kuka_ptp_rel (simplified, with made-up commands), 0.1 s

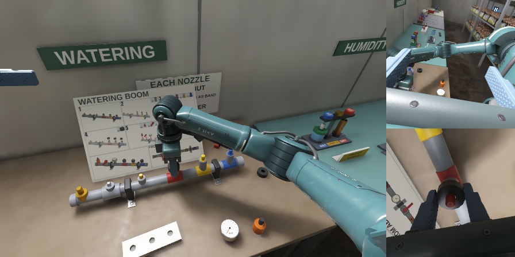R joints 63 17 -63 81 -119 103 153, 508 -74 101, 0 0 -100, -99 15 0, 37. L joints 42 28 5 116 -59 88 -23, 362 141 449, -8 -99 -7, -100 8 0, 110. Torso joints 457. Base. Camera 113 -24 549, 77 -22 -60, -28 -96 0

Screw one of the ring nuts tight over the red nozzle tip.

R: PTP_REL {A1 0.10, A2 0.04, A3 -0.01, A4 0.13, A5 0.11, A6 0.09, A7 0.10}
R: GRIP(32.1)
L: PTP_REL {A1 -0.01, A2 0.01, A3 0.03, A4 0.05, A5 0.01, A6 -0.01, A7 0.03}
